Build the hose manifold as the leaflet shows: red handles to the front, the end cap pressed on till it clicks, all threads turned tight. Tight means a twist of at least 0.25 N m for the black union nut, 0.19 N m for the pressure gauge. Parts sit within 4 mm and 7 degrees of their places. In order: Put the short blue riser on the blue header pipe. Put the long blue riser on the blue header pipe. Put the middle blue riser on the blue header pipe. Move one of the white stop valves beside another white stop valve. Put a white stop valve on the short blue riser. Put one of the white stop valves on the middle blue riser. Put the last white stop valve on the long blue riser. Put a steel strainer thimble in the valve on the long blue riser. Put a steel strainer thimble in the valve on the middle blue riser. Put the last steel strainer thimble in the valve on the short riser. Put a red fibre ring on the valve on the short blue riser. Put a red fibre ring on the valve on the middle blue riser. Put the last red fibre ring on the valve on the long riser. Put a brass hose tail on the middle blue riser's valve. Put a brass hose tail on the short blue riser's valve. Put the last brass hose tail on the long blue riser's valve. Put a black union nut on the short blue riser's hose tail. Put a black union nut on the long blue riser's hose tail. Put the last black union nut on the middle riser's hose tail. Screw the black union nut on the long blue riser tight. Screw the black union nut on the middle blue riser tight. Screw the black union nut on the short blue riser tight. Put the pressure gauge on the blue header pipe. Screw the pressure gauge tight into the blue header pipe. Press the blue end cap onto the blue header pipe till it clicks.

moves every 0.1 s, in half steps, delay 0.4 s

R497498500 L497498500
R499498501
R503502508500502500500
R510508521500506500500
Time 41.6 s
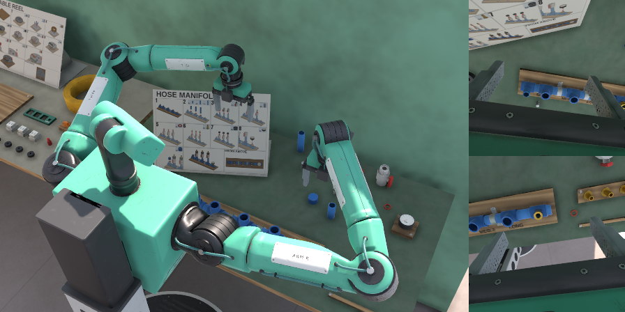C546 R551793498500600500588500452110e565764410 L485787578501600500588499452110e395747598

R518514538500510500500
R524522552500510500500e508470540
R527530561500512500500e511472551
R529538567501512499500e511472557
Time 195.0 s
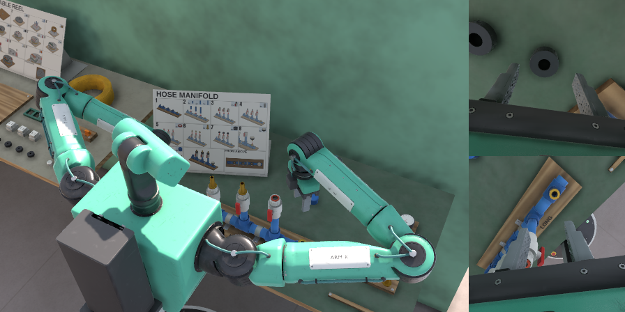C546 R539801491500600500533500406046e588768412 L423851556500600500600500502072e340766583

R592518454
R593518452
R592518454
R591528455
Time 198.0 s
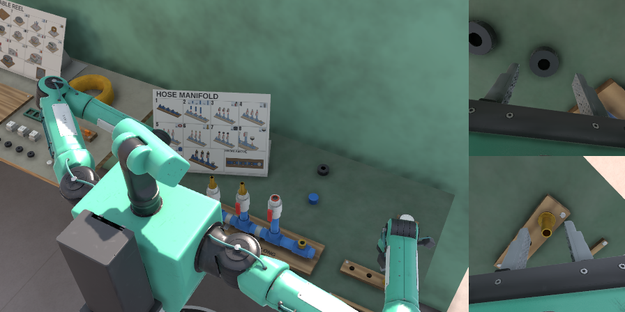C546 R597851461500600500533500405046e571782373 L423851556500600501600500502072e340765583

R497496500500500500460
R497496500501500499460
hold
R499498499500500500500
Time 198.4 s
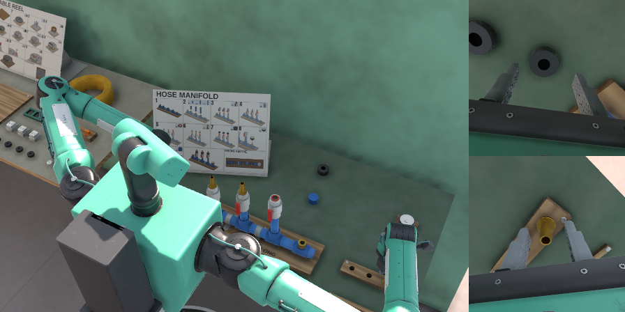C546 R597853461500600500533500405046e571782373 L423851556500600501600500502072e340765583

hold
hold
R493470504
R482442510
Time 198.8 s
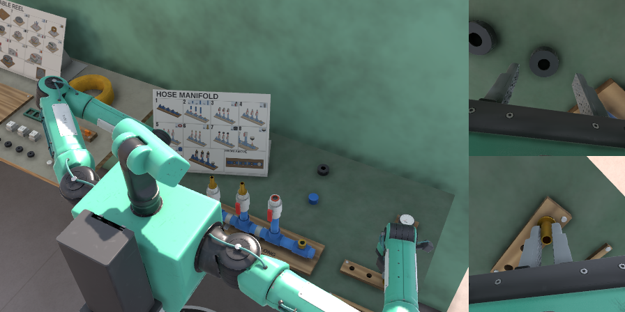C546 R597853461500600500533500405014e571782373 L423851556500600500600500502072e340765583

R456428521
R435428534
R421432542
R416438544
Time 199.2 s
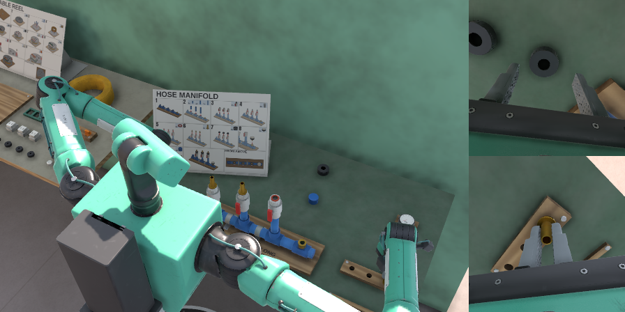C546 R596849462500600500533500405014e571782373 L423851556500600500600500502072e340765583

R416440544
R415440545
R415440545
R414440544
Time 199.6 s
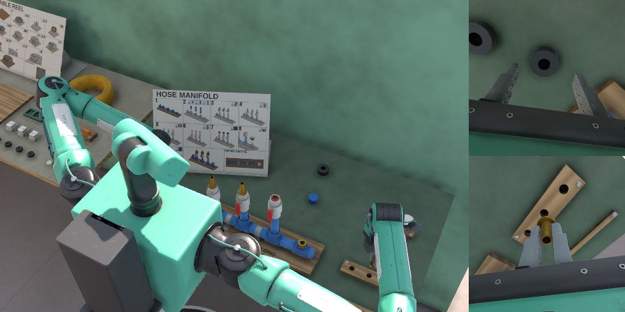C546 R582834469501600500533500406014e574781378 L423851556500600500600500502072e340765583

R415440542e529474575
R416440544e531464585
R416440544e528458591
R414440544500500503500e522456599
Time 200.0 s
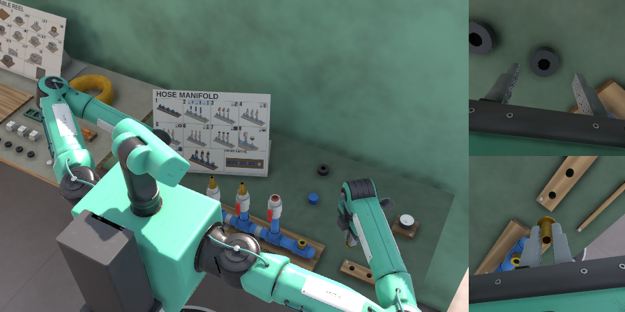C546 R565822479501600500533500406014e581778390 L423851556500600500600500502072e340765583

R415442545e517452599
R416442544e508444602
R419442541
R424446539
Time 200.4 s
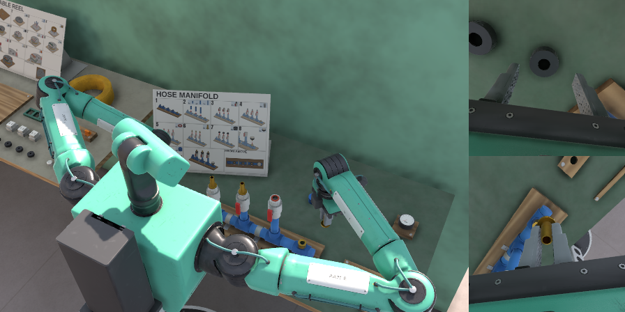C546 R547809488501600500533499406014e587769410 L423851557500600501600500502072e340765583

R436456532
R450466524
R473480513
hold
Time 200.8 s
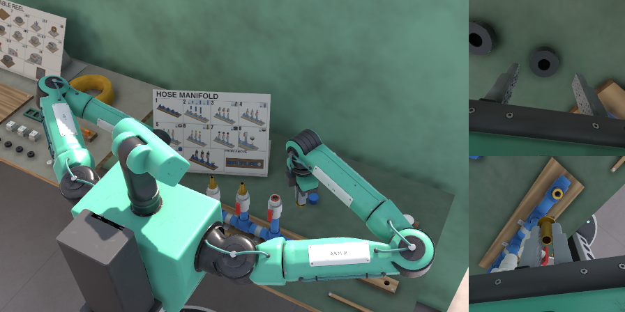C546 R529797498500600500533500406014e588757431 L423851557500600501600500502072e340765583

hold
hold
hold
hold
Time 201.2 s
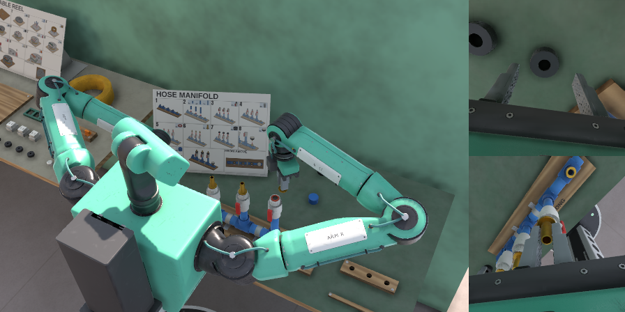C546 R521791503500600500533500406014e586753440 L423851557500600500600500502072e340765583

hold
R500498497
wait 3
R486504491
R473512487e496492510
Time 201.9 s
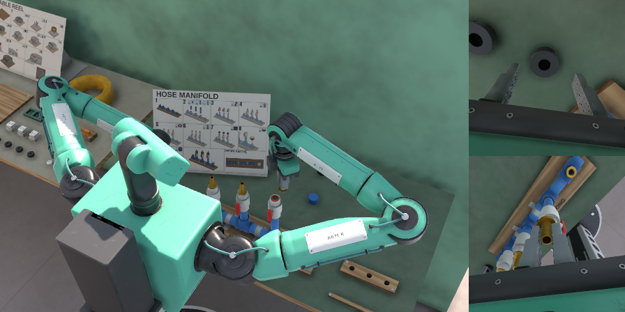C546 R521791502500600500533500406014e586753439 L423851557500600500600500502072e340765583

R472518489
R477520491
R487520493
R496518496
R499516499
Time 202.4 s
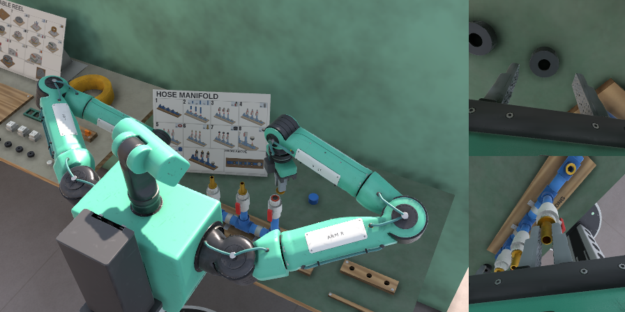C546 R518793501500600500533500406014e586752441 L423851557500600500600500502072e340765583

R499514499
R499508499
hold
hold
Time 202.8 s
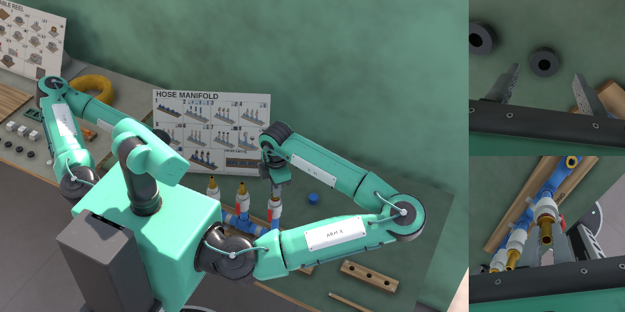C546 R515797500500600500533500406014e586754442 L423851557500600500600500502072e340765583

R501504499500500500520 L496518501
L493538504
L493540504
R499494499 L496532501
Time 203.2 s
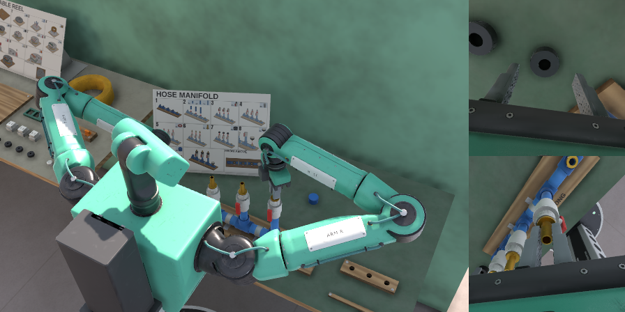C546 R515798500500600500533500406014e586754442 L423851556500600500600500502072e340765583

R497476497 L499518499
R497456497
R499446499e493474499
R499448499
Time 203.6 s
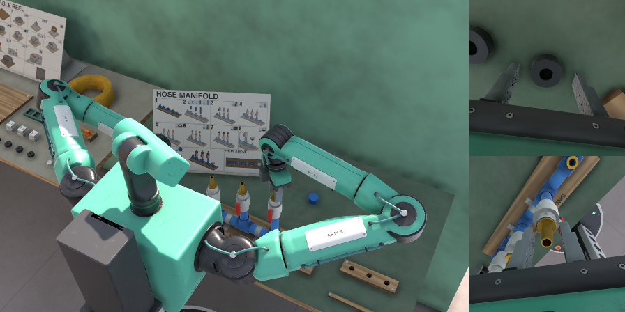C546 R516799501500600500533500406034e586754442 L422858558500600500600500502072e340770583

R500468497
hold
hold
R499498499 L500498497500502500460
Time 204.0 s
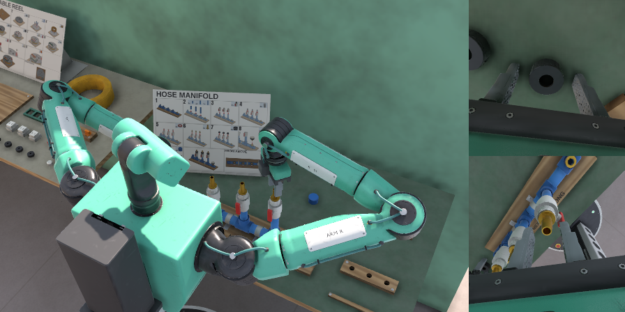C546 R515790500500600500533500406034e585749442 L422860558500600501600500502072e340770584

R499498499 L499498499500502500460
L499498499500500500460
L499500499500498500460
L500500497500500500490
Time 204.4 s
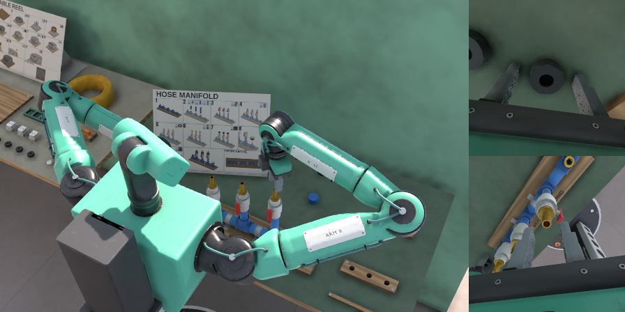C546 R515787500500600500533500406034e585749442 L422860558500600500600500501072e340770584

L500498497500500500490
L499498499500500500490
hold
hold
hold
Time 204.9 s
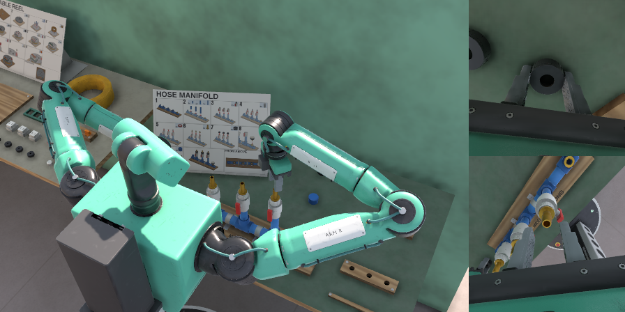C546 R515787500500600500533500406034e585749442 L422859557500600500600500501041e340770584

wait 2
R511514520500500500538 L503470497
R525530540 L504438496e496468493
R537544557 L514414492e503452494
R541550567 L526402486e516446499
R545554571 L538400479e535444504
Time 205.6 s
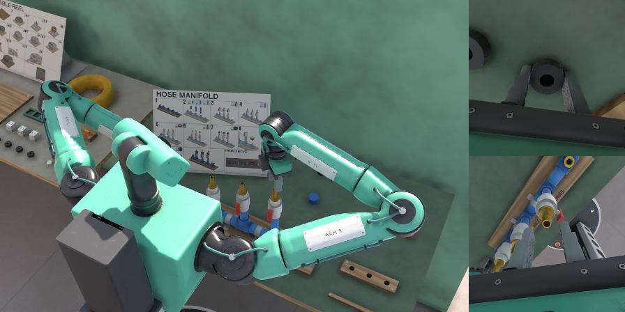C546 R516789502500600500533500406047e585750442 L422857557500600500600500501041e340769583

R546554572 L550406473e554442509
R546554575 L561416468e568442512
R545554574 L567422465e579444509
R546554572 L571426461e586446505
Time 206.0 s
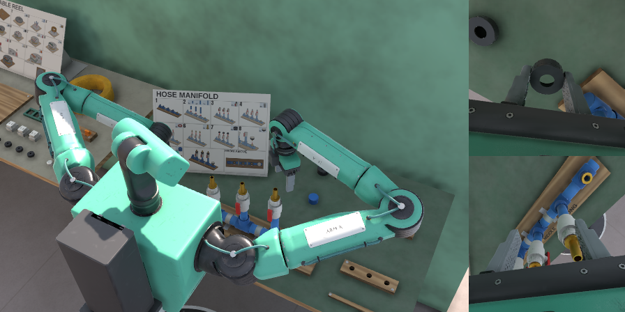C546 R525799516499600499533499406072e586756448 L427837555500600501600500501041e342758583

R546554572 L572428459e588446500
R545554574503500497500 L574430461e588448495
R545554574 L574432461e583452490
R544554575 L571436461e579458486
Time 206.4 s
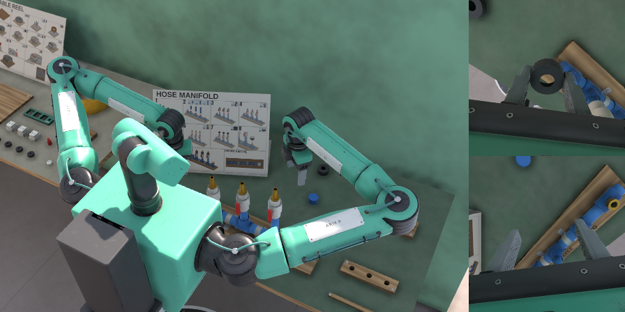C546 R535811532499600499533499406072e586762455 L441820547500600500600500501041e359745584

R545552574 L568442463e574464483
R544552575 L558462468
R544552575 L545482475
R544554575 L523494486
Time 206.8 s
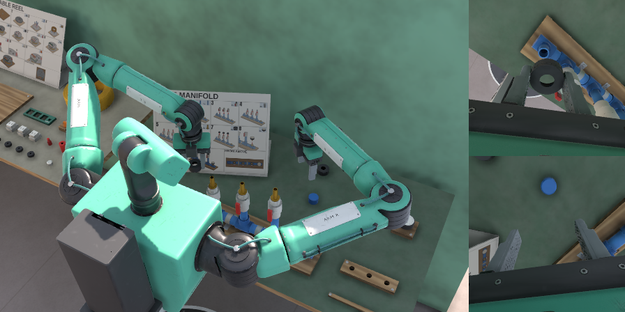C546 R545824549500600499533499405072e584767465 L458805538500600500600500501041e378734582

R544554572
R539552568
R535552561
R525548545e473524544 L499498499
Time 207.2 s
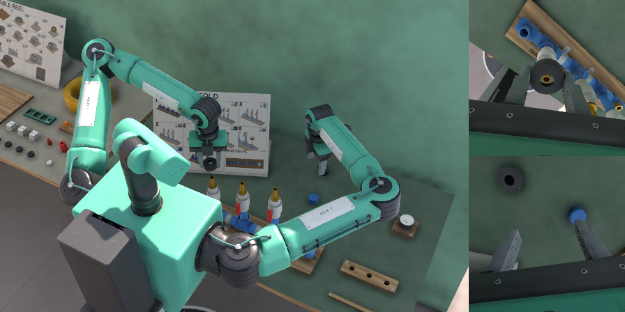C546 R556836565499600499533500405072e580773476 L468800533499600500600501501041e389730579

R517542531
R507522516
hold
hold
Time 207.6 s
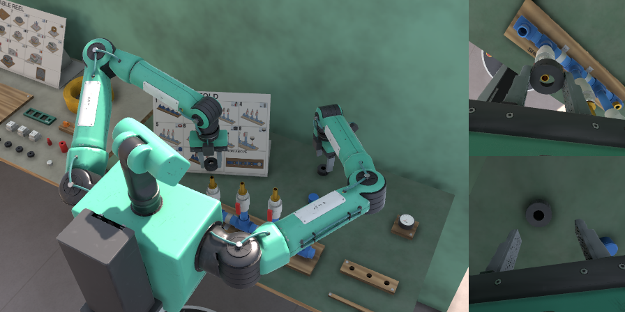C546 R563848578499600499533500405072e574780486 L468800533500600500600500501041e389730579

hold
hold
hold
L497500500
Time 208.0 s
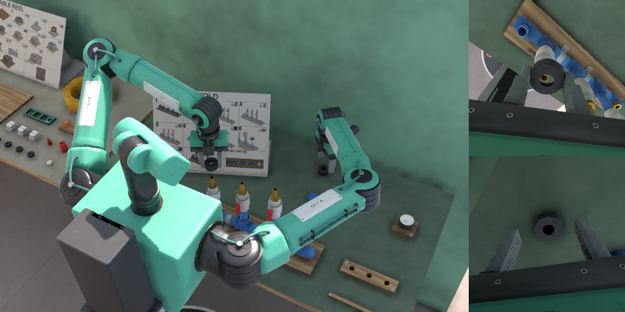C546 R564851580499600500533500405072e573781488 L468800533500600500600500501041e389730579

R499496499
L497498500
hold
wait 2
L499504484
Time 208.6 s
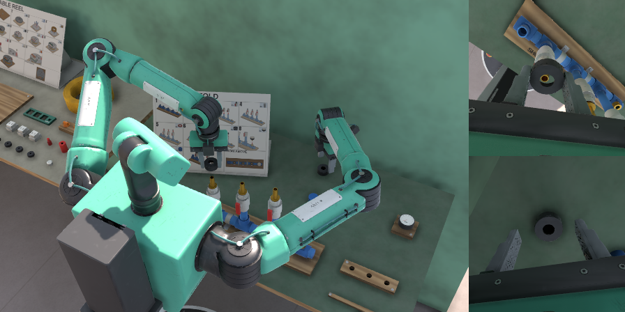C546 R564851580500600500533500405072e573781488 L467800534500600500600500501041e389730579

L499510470
L500516469
L499518476
L497520486
L497520494
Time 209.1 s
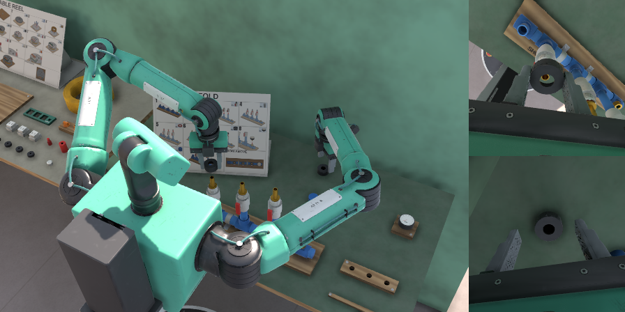C546 R564851580500600500533500405072e573781488 L467801531500600500600500501041e391730579

L499524499e507508504
L499530499
L499534499
L499534499
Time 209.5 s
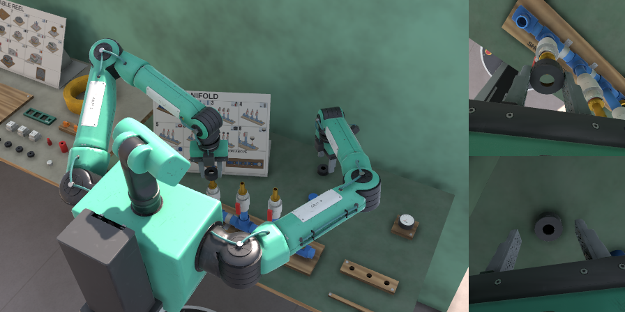C546 R565851580500600500533500405072e573781488 L468805527500600500600500501041e394731579

L496534499
L496530499
L499518499
hold
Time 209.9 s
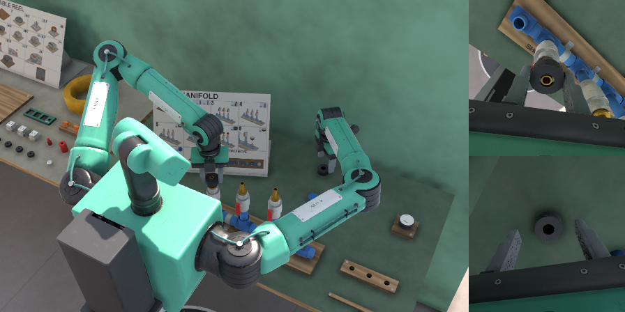C546 R564851580500600500533500405072e573781488 L468813528500600500600500501041e396734580

hold
L499502499
R497500500 L499502499500500500516
R492516494
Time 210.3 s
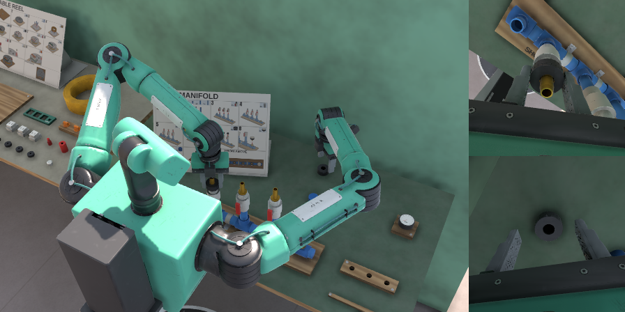C546 R564851580500600500533500405072e573781488 L468817527500600500600500501041e397735581

R486534491
R489538491
R493532496 L499496499
R497516497 L499482499
R499504499 L497464500
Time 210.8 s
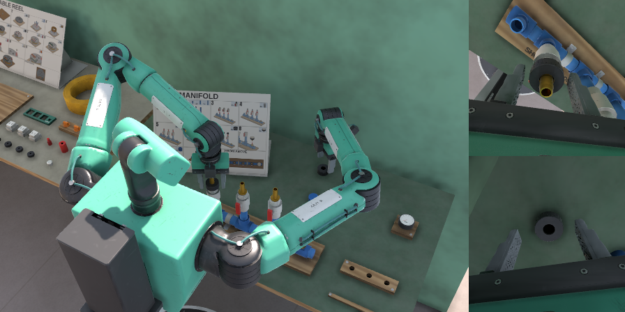C546 R564854579500600500533500405072e573783488 L468817527499600500600501501057e398736581

L497450500e480478491
L499442499e480474489
L499446499e483480491
L499456499e487486496
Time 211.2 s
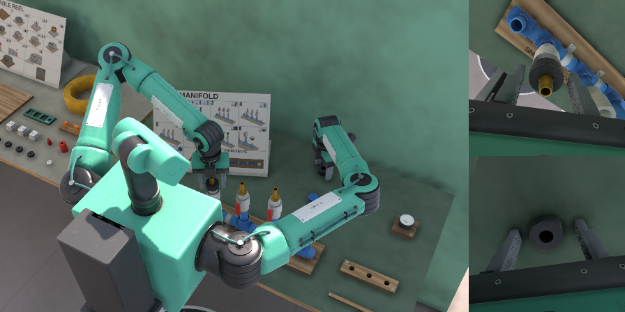C546 R563860579500600500533500405072e573785488 L468815527499600500600501501057e396734581

L499474499
hold
hold
R497498500500500500460
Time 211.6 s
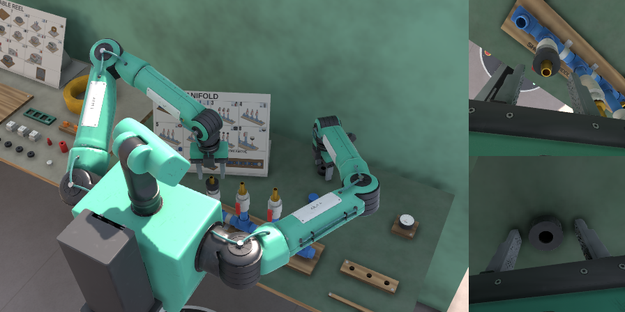C546 R563860579500600500533500405072e573785488 L468803527500600500600500501057e393729578

R497498500500500500460
R499498499500500500460
R499498499500500500460
R499496499501500499490
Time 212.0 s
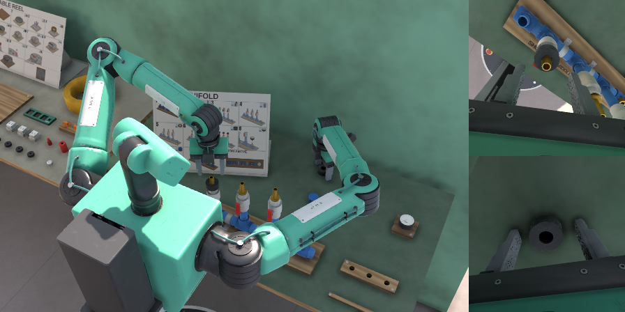C546 R563860579500600500533500405072e572785488 L468801527500600500600500501057e393728578

R499498499501500499490
R499498499500500500490
hold
hold
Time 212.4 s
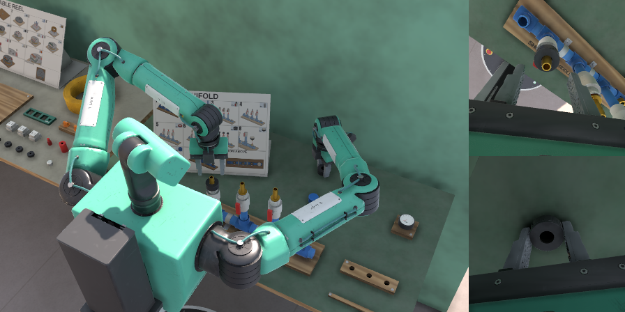C546 R563860579499600500533500405041e572785488 L468802527500600500600500501057e393729578

hold
hold
R493472487
R486446474
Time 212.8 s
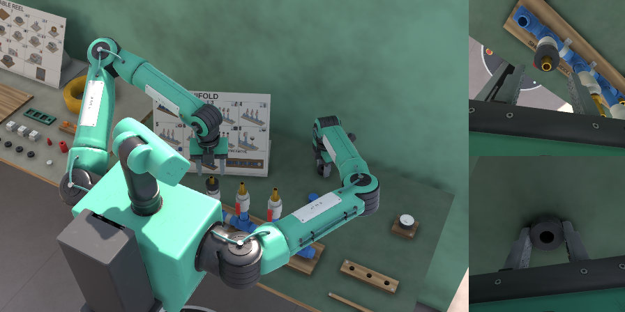C546 R563860579500600500533500405041e572785488 L468802527499600500600500501057e393729578

R476432456
R465430439
R462428431
R459430428
R458432426e521466451
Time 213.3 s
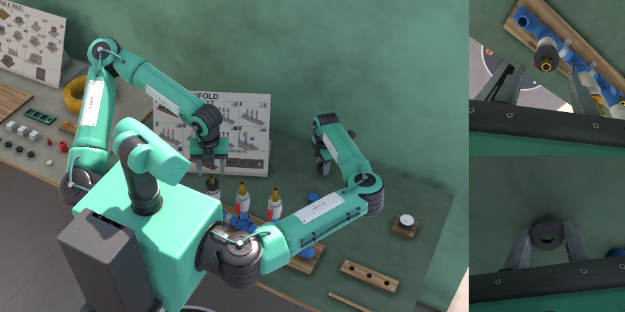C546 R560851574500600501533501405041e576781483 L468802527500600500600500501057e393728578

R456432425e519464451
R458432423e514466455
R458432426
R458430426
